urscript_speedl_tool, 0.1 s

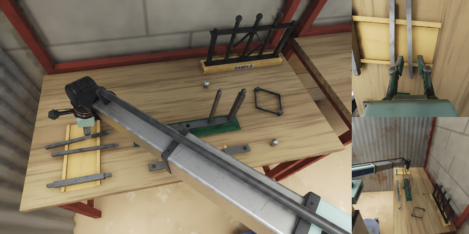R -314 698 358, -25 97 -8, -30 0 95, 34. Base. Camera 761, 2 85 52, 100 -3 0

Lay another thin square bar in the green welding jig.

speedl(in_tool([0.092, -0.001, 0.109, 0.00, 0.00, 0.04]), a=5)
rq_move(166)
set_base([0.000, 0.000, 0.00])
